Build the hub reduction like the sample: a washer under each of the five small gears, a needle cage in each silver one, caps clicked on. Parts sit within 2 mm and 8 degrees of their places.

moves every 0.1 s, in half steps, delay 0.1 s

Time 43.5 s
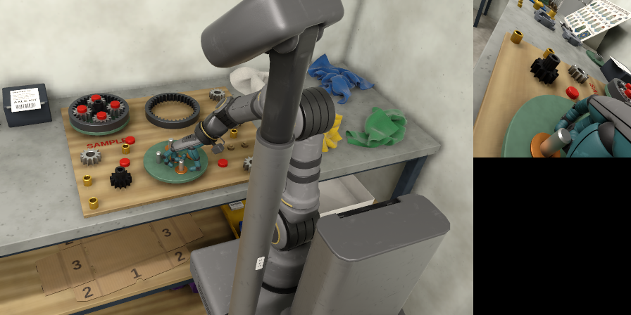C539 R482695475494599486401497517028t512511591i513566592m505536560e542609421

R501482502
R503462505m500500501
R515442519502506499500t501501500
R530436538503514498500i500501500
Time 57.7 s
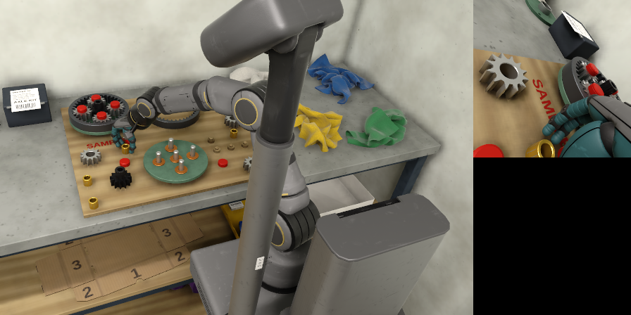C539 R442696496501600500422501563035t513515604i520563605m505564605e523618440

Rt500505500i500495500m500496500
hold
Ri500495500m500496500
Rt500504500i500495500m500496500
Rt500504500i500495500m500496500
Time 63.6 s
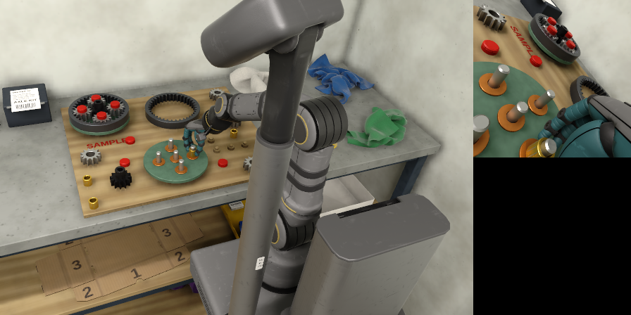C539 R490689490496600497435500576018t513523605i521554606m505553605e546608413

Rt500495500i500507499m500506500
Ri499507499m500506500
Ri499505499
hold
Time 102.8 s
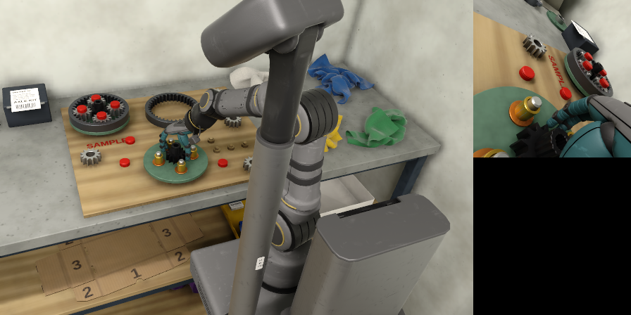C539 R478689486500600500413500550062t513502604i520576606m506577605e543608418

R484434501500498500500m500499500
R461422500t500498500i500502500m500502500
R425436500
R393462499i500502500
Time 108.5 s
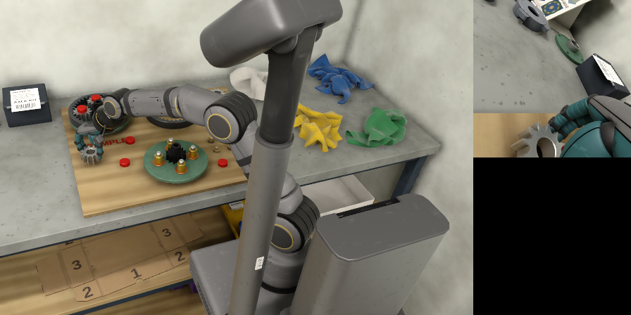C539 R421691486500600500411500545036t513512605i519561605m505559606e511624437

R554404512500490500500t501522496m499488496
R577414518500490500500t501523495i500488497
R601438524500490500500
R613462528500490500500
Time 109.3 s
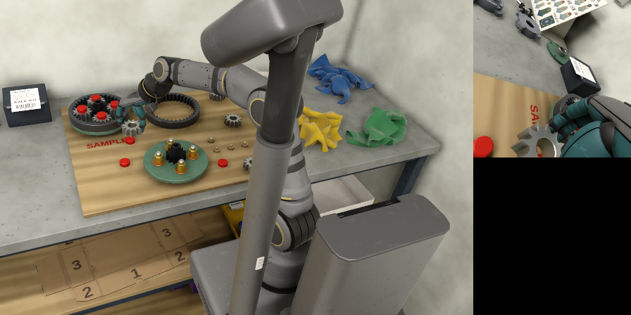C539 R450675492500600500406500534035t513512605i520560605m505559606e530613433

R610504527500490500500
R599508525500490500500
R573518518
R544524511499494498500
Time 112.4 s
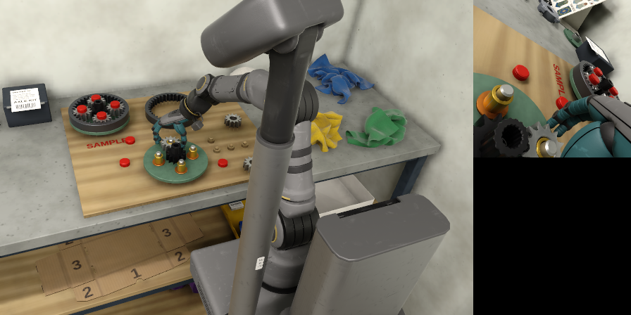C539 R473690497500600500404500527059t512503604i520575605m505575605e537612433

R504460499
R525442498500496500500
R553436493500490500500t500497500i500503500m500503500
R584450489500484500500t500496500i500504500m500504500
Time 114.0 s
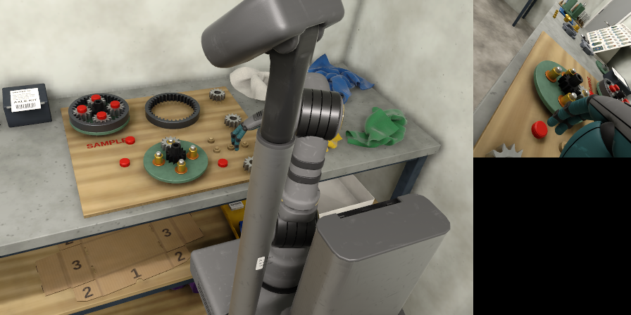C539 R530685488500600500401500490066t512500605i520578605m505579605e548609423

hold
hold
R501500502500500500500
hold
R501502502
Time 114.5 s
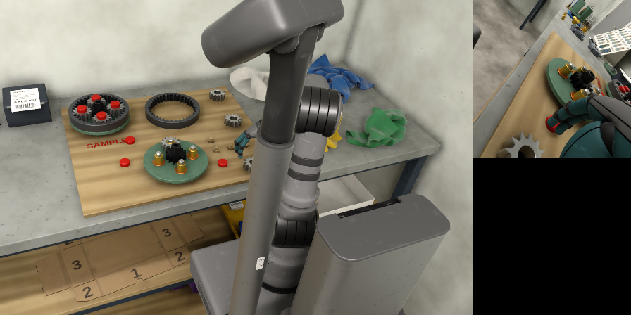C539 R531688488500600500401500487066t512500605i520578605m505579605e548609424

R498512501
R498524501
R498534501
R500538500
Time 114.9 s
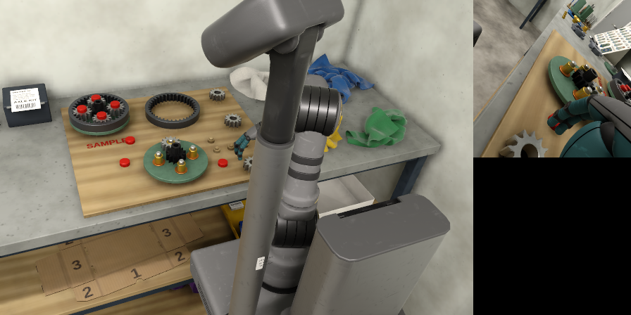C539 R531691488500600500401500487066t512500605i520578605m505579605e548609426

R501534502
R501528502
hold
R500508500
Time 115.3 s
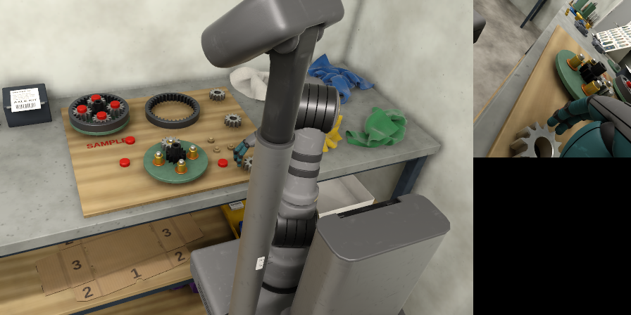C539 R531696488500600500401500487066t512500605i520578605m505579605e547610428

hold
Rt500502500i500496500m500497500
Rt500505500i500494500m500495500
Rm500495500
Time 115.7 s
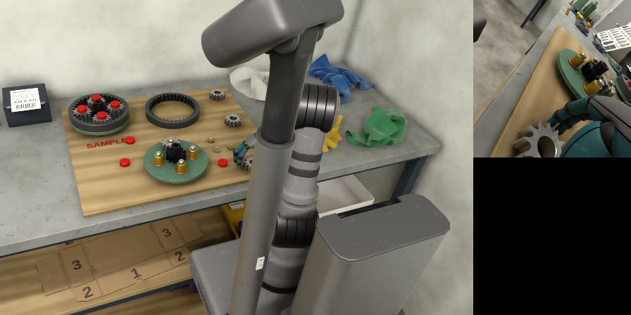C539 R531697488500600500401500487061t512502605i520575605m505576605e547610428

Rt500504500i500494500m500495500
Rt500504500i500494500m500495500
Rt500504500i500494500m500495500
Rt500504500i500495500m500495500
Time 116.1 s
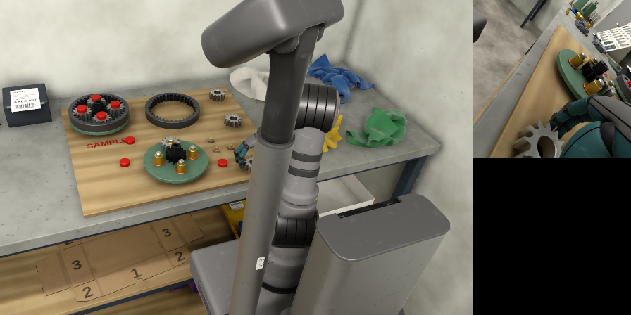C539 R531697488500600500401500487050t512507605i520568605m505570605e547610428

Rt500504500i500495500m500495500
Rt500504500i500495500m500495500
Rt500504500i500500501m500495500
Rt500499500i500501500m500495500
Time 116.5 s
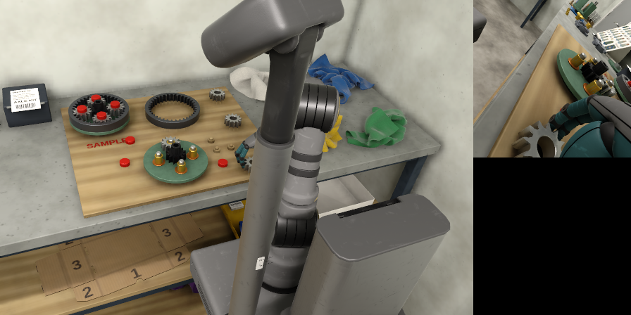C539 R531697488500600500401500487042t512510605i520565606m505564605e547610428

Rm500496500
Rt501505500i500496500m500499500
Rt501514498i499493499m500496499
Rt501522496i499489498m500493497
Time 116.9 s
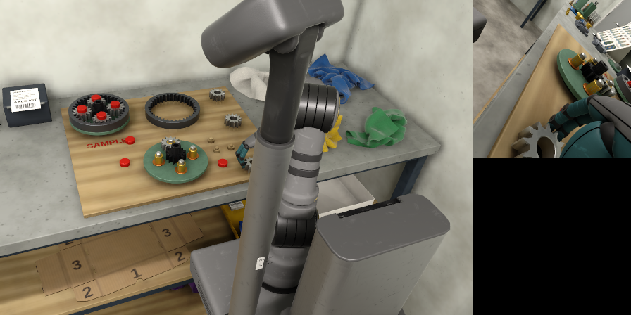C539 R531697488500600500401500487040t513511605i520564606m505563605e547610428

Rt501522496i499490498m500492497
Rt501521496i499488498m499489497
Rm499490498
Rt502521496
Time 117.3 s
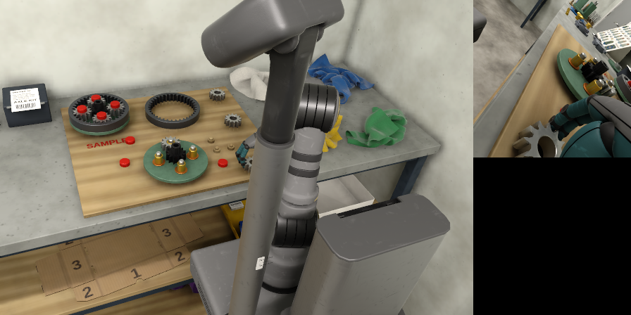C539 R531697488500600500401500487036t512513604i519562605m505562605e547610428

Rt501518497i500490498m500491498
Rt501516497i500491498m500492498
hold
R500496500
R500478500500498500500
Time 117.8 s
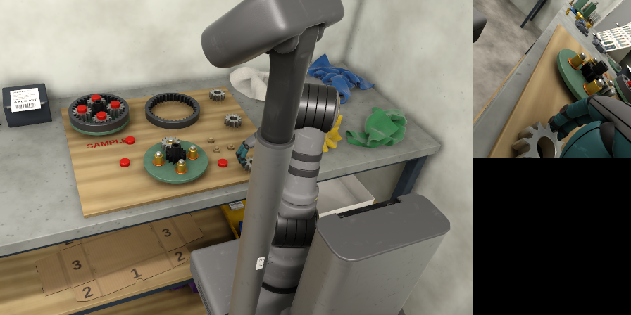C539 R531697488500600500401500487036t512513604i520562605m506562605e547610428

R496452501
R483420497500496500500
R463400491500494500500
R433402483500494500500t501518497i499490499m499491498
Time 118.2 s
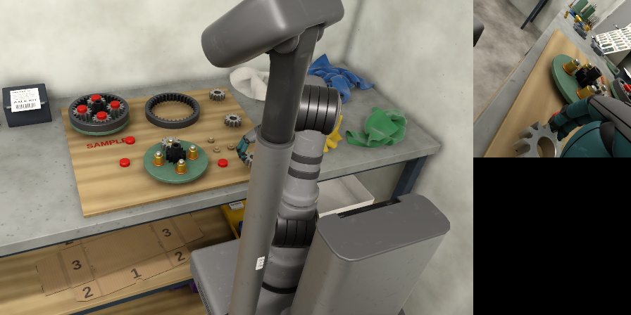C539 R530688488500600500401500486036t512513604i520562605m506562605e547609423

R406420474500492500500t502521496i499489498m499490497
R384450467498492501500t502523495i499488498m499489497
R373474465498492501500i499488497
R370490465498492501500
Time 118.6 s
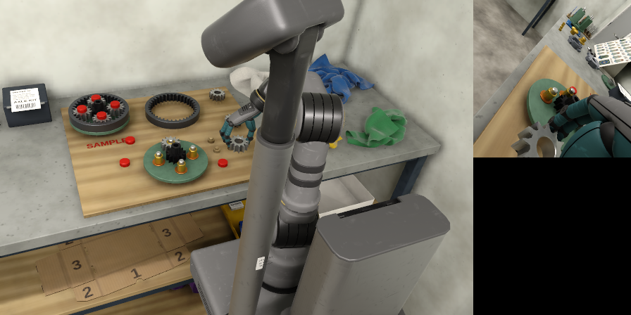C539 R513675483501600500402501481035t512513604i520562606m506561605e546608416

R370498465
R376502466501494502500
R387508468501494502500
R415520478501494502500
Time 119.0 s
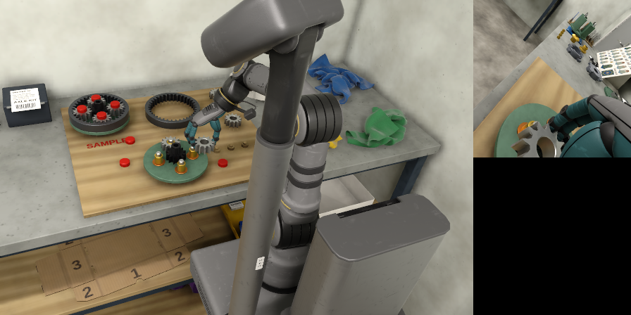C539 R493674478501600500402501478035t512513604i520561605m506561605e545608416

R448528487
R476524497
R493512500498498501500
hold
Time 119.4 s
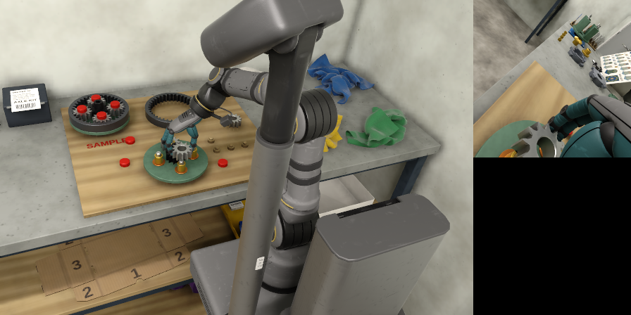C539 R481679475500600500403500475035t512513604i520561605m506561605e543608420

hold
hold
R503512501
R504526499500502500500
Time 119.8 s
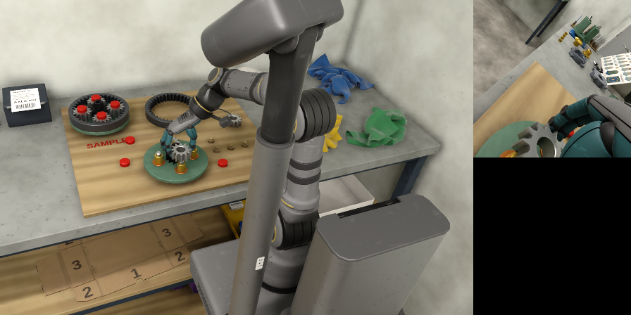C539 R481679475500600500403500474035t512513604i520561605m506561605e543609420

R506532498
R504530499
R503524501
R501522502
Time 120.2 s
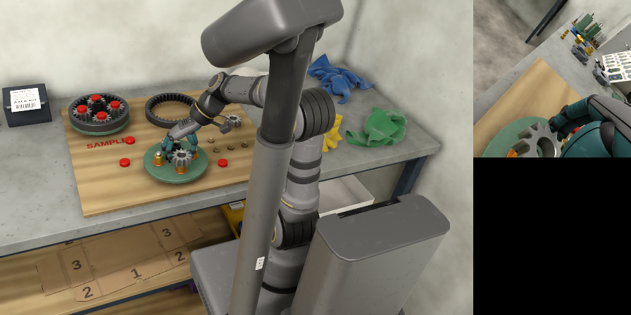C539 R482684474500600500403500475035t512513604i520561605m506561605e542609421

R501524502
R500528500
R500522500
hold
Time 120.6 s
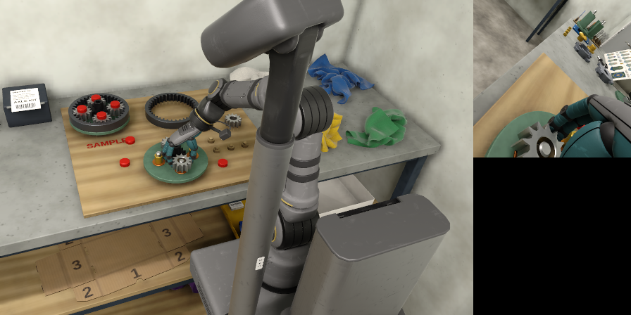C539 R482689474500600500403500475035t512513604i520561605m506561605e542609423

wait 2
R501498502
R501500502t502520496i499490498m500491497
Rt501509499i500499500m500500499
Rt500496500i500510500m500510500
Rt500491500i500513500m499513500
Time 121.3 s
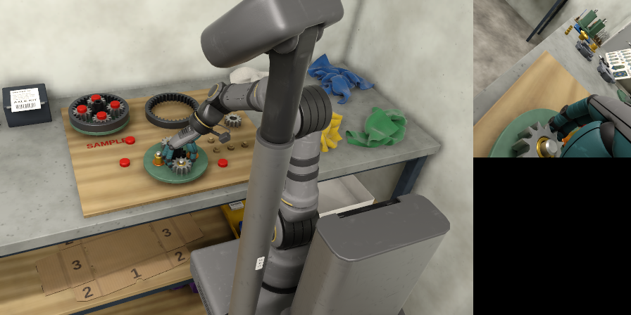C539 R482690475500600500403500475037t513513604i520563606m506563605e541609423

Rt500489500i500513499m499513500
Rt501491500i500507500m500507500
Rt500497500i500502500m500502500
Ri500499500
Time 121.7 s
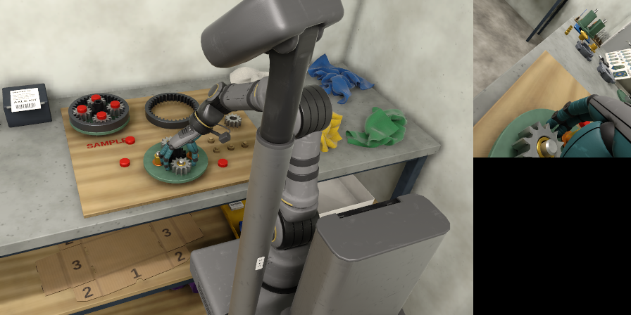C539 R482690474500600500403500475060t513503605i520576605m505575605e541609423

R501490502t500502500
R501472502
R507450510500506500500
R515430526500516500500
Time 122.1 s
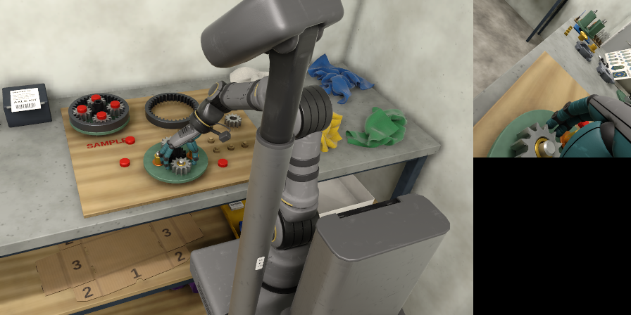C539 R482687475500600500403500475058t513504605i520574605m505575605e542609422

R527434551500526500500t500496500i500504500m500504500
R541452579500532500500
R553476600500538500500m500503500
R558492608500540500500
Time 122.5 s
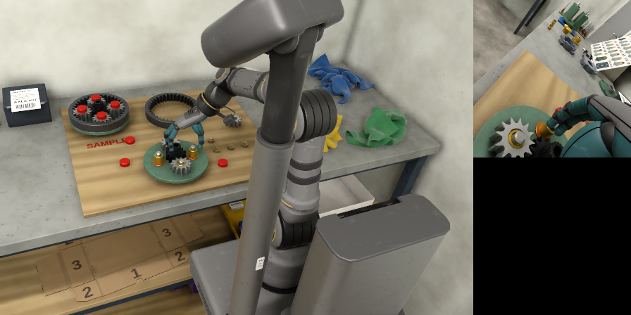C539 R487677484500600500400500490064t513501605i520578605m505578605e543609422

R561498611500542500500
R559500610500544500500
R559500610500546500500
R559500610502546499500
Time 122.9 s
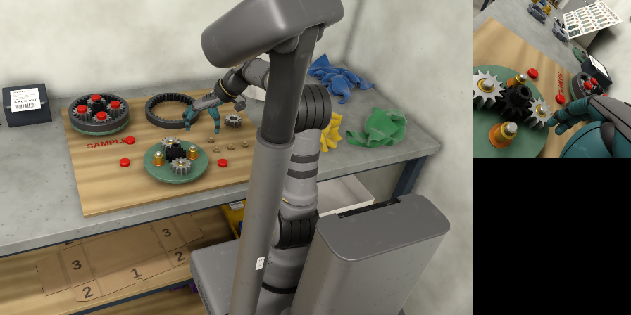C539 R497677503500600499401500516066t513500605i520578605m505578605e543610430

R559500610502546499500
R559500610502544499500
R559502610503544501500
R558504608503544501500
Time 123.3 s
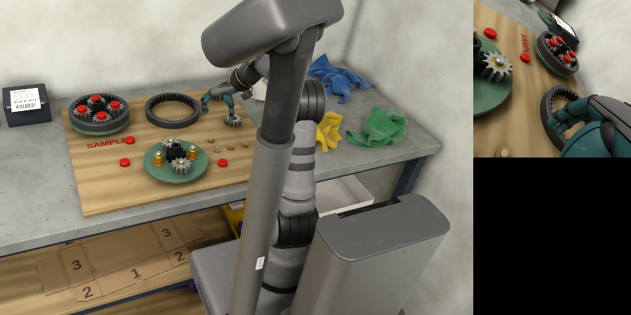C539 R507677522500600499409501542066t513500605i520578605m505578605e543614440

R552518598503542501500
R543538582500540500500
R532554558500534500500
R518556534500526500500
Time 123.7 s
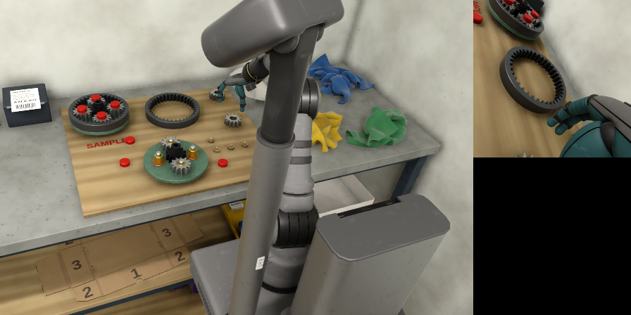C539 R516681538500600499423500563066t513500605i520578605m505578605e542618449

R508542516502516499500
R502524503502508499500
hold
hold
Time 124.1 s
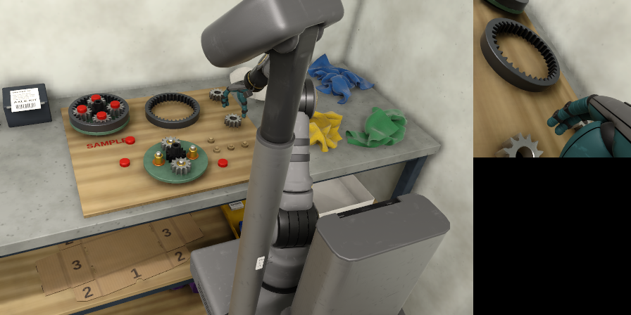C539 R518688541500600500429500571066t513500605i520578605m505578605e542619450

hold
hold
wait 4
R498512501
R497524499
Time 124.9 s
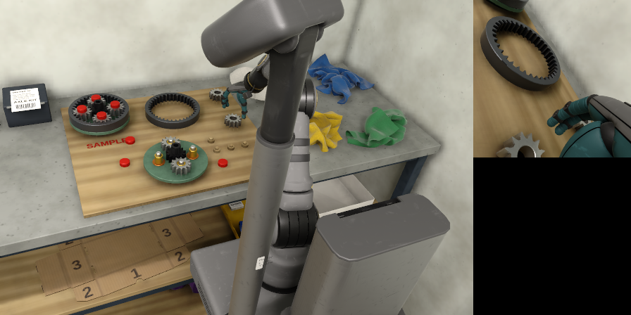C539 R518688541501600500429500571066t513500605i520578605m505578605e542619450

R497536499
R500538500
R501534502
R503526501
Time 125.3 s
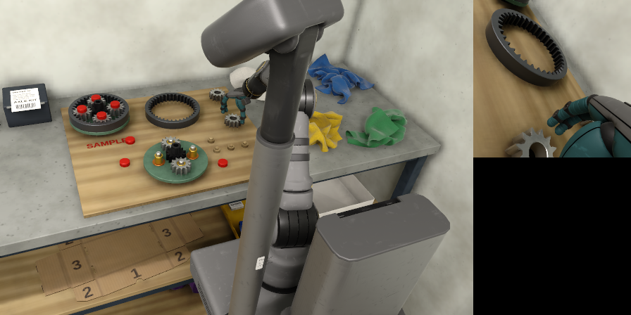C539 R518695541501600500429500571066t513500605i520578605m505578605e542620451

R502516499
R500506500
hold
Rt500502500i500497500m500497500
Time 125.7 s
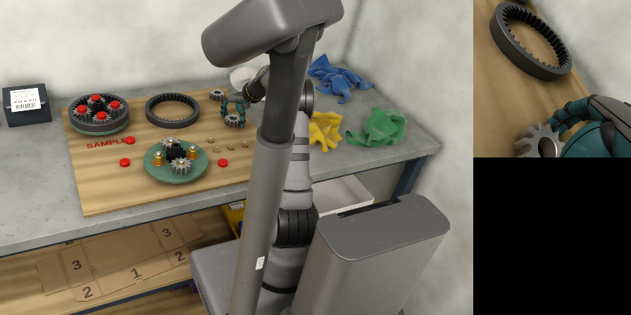C539 R518697541501600500429500571065t513500605i520578605m505578605e542621452

Rt500504500i500495500m500495500
Rt500504500i500495500
Rt500504500i500495500m500495500
Rt500504500i500495500m500495500
Rt500504500i500495500m500495500
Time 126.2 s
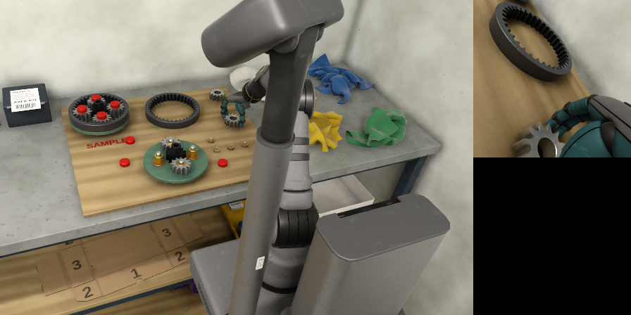C539 R518697541501600500429500571055t513504605i520572605m505573605e542621452

Rt500504500i500495500m500495500
Rt500504500i500495500m500495500
Rt500504500i500495500m500495500
Rt500499500i500495500m500495500
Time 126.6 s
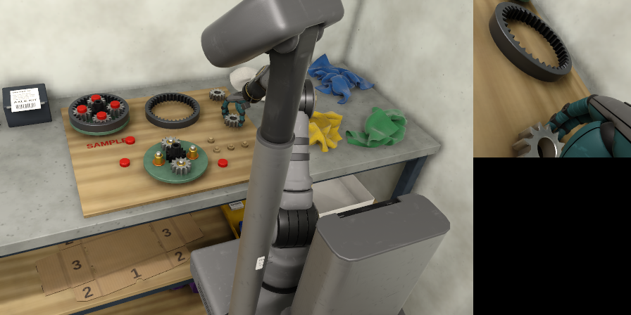C539 R518697541501600500429500571046t513508605i520566605m505567605e542621452

Ri500498500m500495500
Ri500501500m500495500
Rm500495500
Rt500501500i500499500m500499500
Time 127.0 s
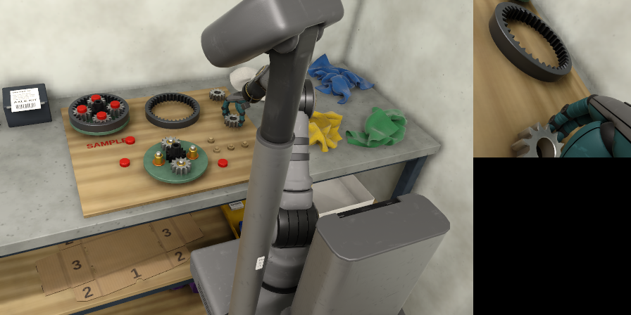C539 R518697541501600500429500571043t512507605i520565605m505561606e542621452

Rt501509500i500495500m500497499
Rt501517498i499491498m500494497
Rt501522497i499490498m500490497
Rm500491497
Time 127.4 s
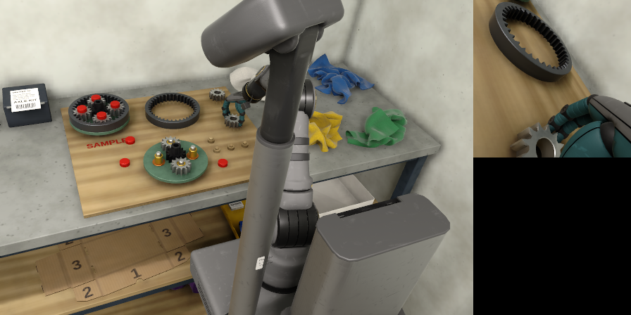C539 R518697541501600500429500571038t513510605i519562605m505560605e542621452

Rt501521496i499489498m499488496
Rt501521496
Rm499488496
hold
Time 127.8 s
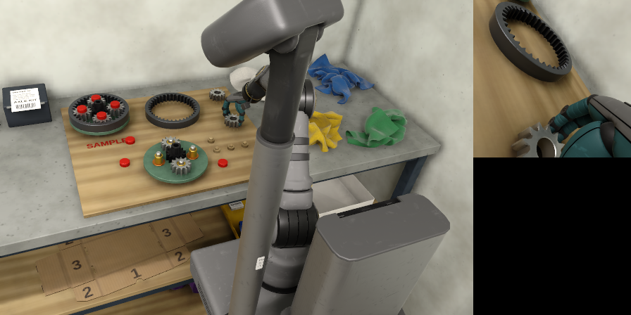C539 R518697541501600500429500571036t513511604i519560605m505559605e542621452

R500496500t501522496i500489498
R500480500500504500500
R499458498500508500500
R494426487500514500500
R487406473500518500500
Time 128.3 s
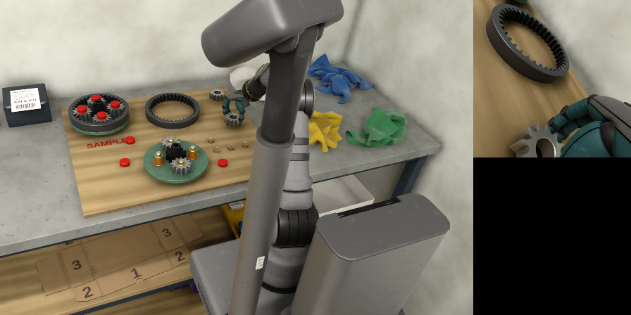C539 R518693541501600500431500573036t513511605i520560605m505559605e541619449

R471404447500522500500
R459418424500524500500
R448442405500526500500
R444466395500526500500
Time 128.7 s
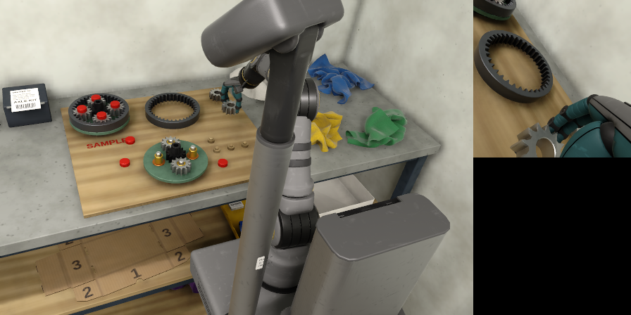C539 R513679533501600500440500580036t513511605i520560605m505559605e541613439

R439484389498526501500
R437494388498526501500
R438498390498528501500
R440500393500528500500
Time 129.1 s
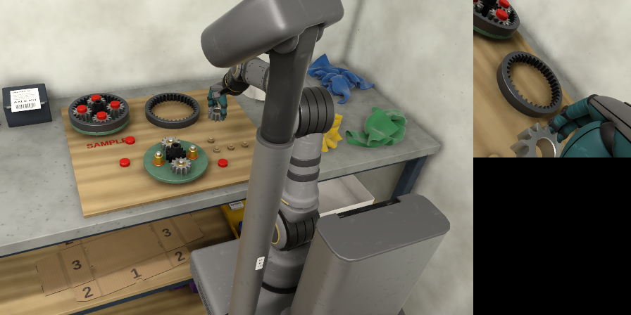C539 R501675512500600500455500589036t512511605i520560605m505559605e545608418

R443502398500526500500
R447506408500524500500
R462518434498520501500
R478526460498516501500
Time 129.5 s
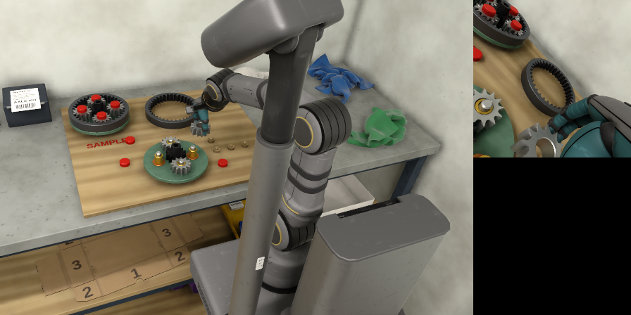C539 R491675494501600501469500595036t513511605i520560605m505559605e548608409

R492522484
hold
hold
R501500502
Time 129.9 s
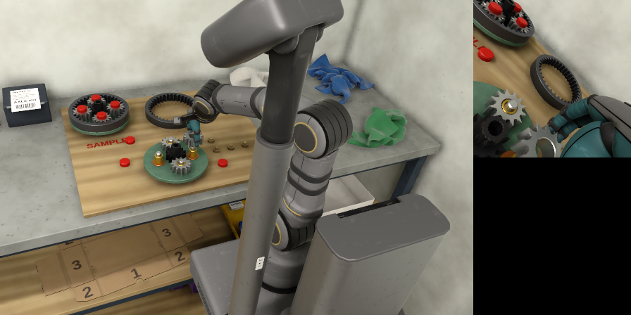C539 R489679491500600500474500597036t512511605i520560605m505559605e547608409

hold
R501502502
R500512500500502500500
R500524500
R500532500
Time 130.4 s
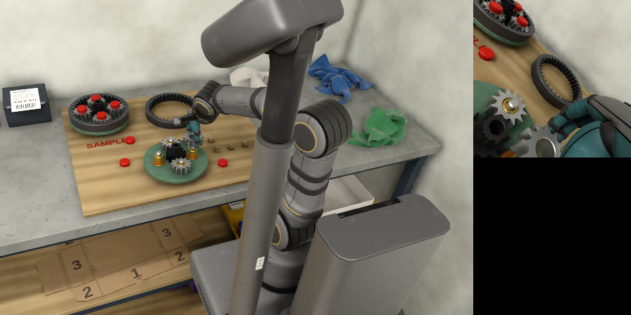C539 R489680491500600500475500597036t512511605i520560605m505559605e547608410

R501530502
R501526502
R501522502
R500526500
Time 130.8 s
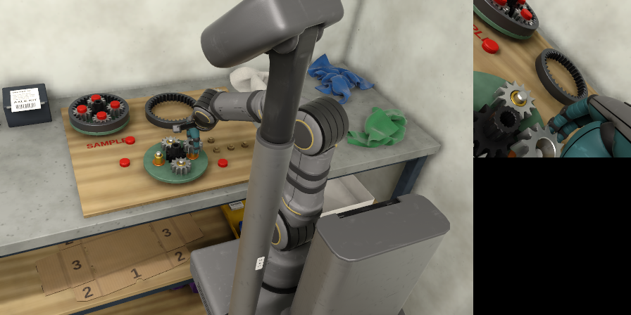C539 R489686491500600500475500597036t512511605i520560605m505559605e546608412

R501528502
R501522502
hold
hold
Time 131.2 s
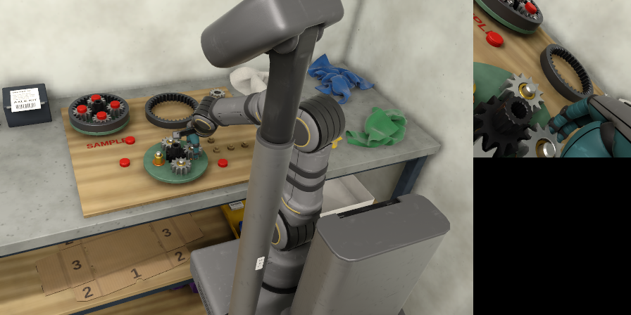C539 R489690491500600500475500597036t512511605i520560605m505559605e545608413

hold
R500500500m500488497
Rt501516498i500495499m500494499
Rt501503500i500506500m500506500
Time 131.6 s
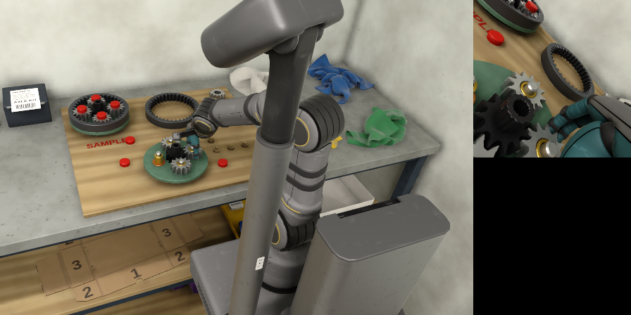C539 R489690491500600500475500597036t512511605i520560605m506559605e545608413

Rt500494500i500514500m500515500
Rt501493500i500514500m500515500
Rt501492500i500511500m500512500
Rt501496500i500504500m500504500
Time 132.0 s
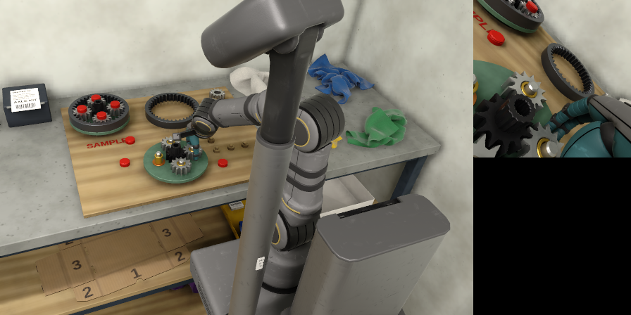C539 R489690491500600500475500597054t513506605i520573606m506573606e545608413

Rt500499500
R501496502i500499500
R501480502
R501460504
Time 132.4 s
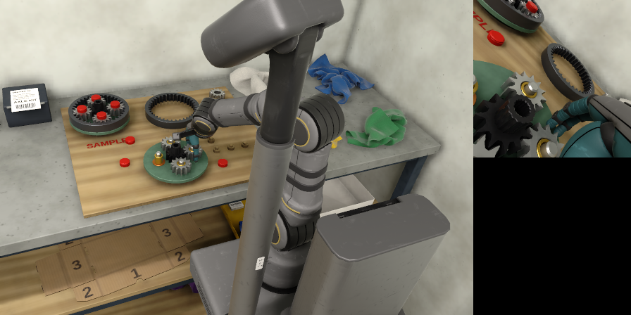C539 R489689491500600500475500597059t513504605i520575606m506575606e545608413

R505434518500502500500
R508420540503504501500t500497500i500504500m500504500
R515432572t500496500
R518456601506504501500
